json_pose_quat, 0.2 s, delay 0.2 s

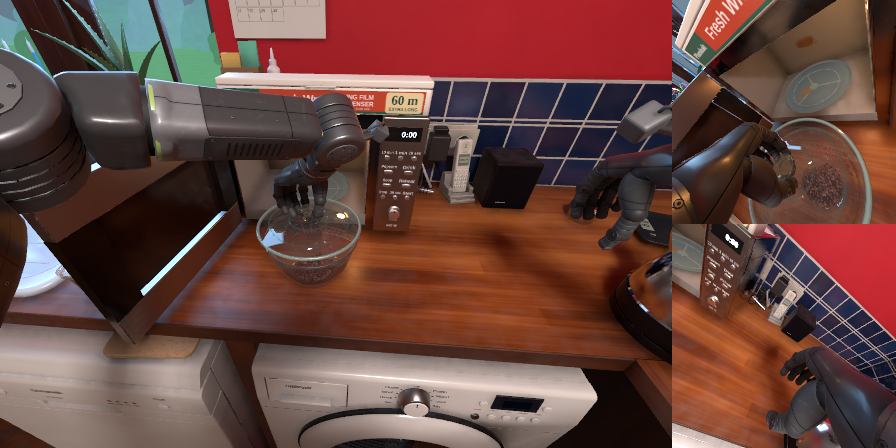R 431 -375 1141, 0 0 -100, 98 -18 1, 54, tips 15 13 124, 21 81 125, 4 82 125, -13 81 122, -28 84 109. L 568 51 1068, 0 0 -100, -81 -59 -1, 29, tips 15 -25 124, 22 -69 126, 4 -69 125, -13 -64 122, -27 -66 109. Base. Head 0 34. Camera 104 -2 1390, 80 0 -60, 0 -100 0
{"right": {"position": [0.431, -0.375, 1.141], "rotation": [0.002, 0.767, 0.642, 0.001], "gripper": 0.054, "thumb": [0.015, 0.013, 0.124], "index": [0.021, 0.081, 0.125], "middle": [0.004, 0.082, 0.125], "ring": [-0.013, 0.081, 0.122], "little": [-0.028, 0.084, 0.109]}, "left": {"position": [0.568, 0.051, 1.068], "rotation": [0.003, -0.892, 0.452, -0.001], "gripper": 0.029, "thumb": [0.015, -0.025, 0.124], "index": [0.022, -0.069, 0.126], "middle": [0.004, -0.069, 0.125], "ring": [-0.013, -0.064, 0.122], "little": [-0.027, -0.066, 0.109]}, "base": [0.000, 0.000, 0.000], "head": [0.000, 0.600]}

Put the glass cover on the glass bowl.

{"right": {"index": [0.021, 0.082, 0.125], "middle": [0.004, 0.081, 0.125], "ring": [-0.013, 0.082, 0.122]}, "left": {"position": [0.568, 0.052, 1.047], "gripper": 0.014, "thumb": [0.017, -0.047, 0.117], "index": [0.021, -0.055, 0.122], "middle": [0.004, -0.061, 0.122], "little": [-0.027, -0.065, 0.109]}, "head": [-0.002, 0.599]}
